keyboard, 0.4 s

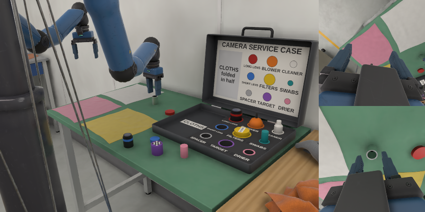R -50 433 1323, 0 100 1, 67 1 -74, 47. L -389 267 1461, 0 100 0, 100 0 -9, 94. Base. Camera 498, -2 36 93, 100 6 0

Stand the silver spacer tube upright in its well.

R> d1 f27 w1
